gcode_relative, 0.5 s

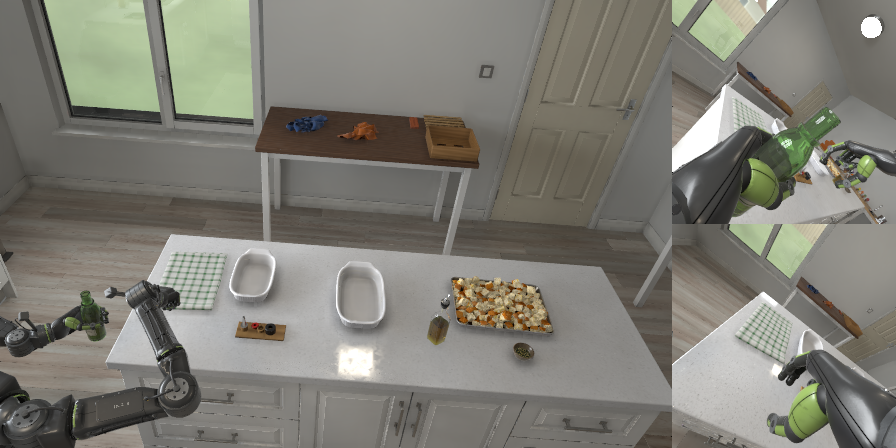R 505 -226 203, 3 1 -100, 98 21 3, 48, tips 15 16 124, 24 78 125, 6 78 125, -10 41 66, -21 39 60. L 435 -51 176, 26 -96 -6, -96 -26 -4, 17, tips 15 -33 122, 21 -70 124, 5 -60 125, -12 -65 121, -27 -81 109. Base. Camera -362 -1009 1367, 77 23 -59, 32 -94 6

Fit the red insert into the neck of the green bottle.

T1 G91 G1 X-0.4 Y0.0 Z0.2 A0.0 B0.0 C0.0 S47.8
T2 G91 G1 X-0.4 Y0.0 Z0.2 A0.0 B0.0 C0.0 S1.9
T2 M100 (thumb) 1.2 0.5 0.5
T2 M100 (middle) -0.2 1.3 -1.2
M100 (base) 7.1 -73.2 10.2
